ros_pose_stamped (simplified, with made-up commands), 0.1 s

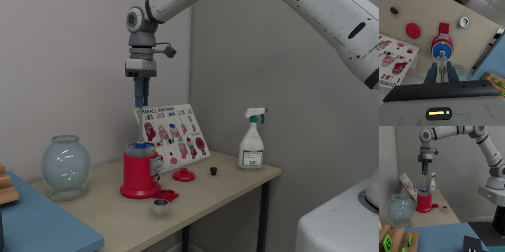R 701 118 271, 0 0 -100, -56 83 0, 24. Camera -30 579 372, 73 -65 -19, -66 -75 3
pose: {position: {x: 0.7011, y: 0.1183, z: 0.2715}, orientation: {x: -0.291, y: 0.957, z: 0.000, w: 0.002}}
gripper: {position: 0.0236}

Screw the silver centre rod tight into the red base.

pose: {position: {x: 0.7006, y: 0.1189, z: 0.2711}, orientation: {x: -0.526, y: 0.850, z: 0.000, w: 0.002}}
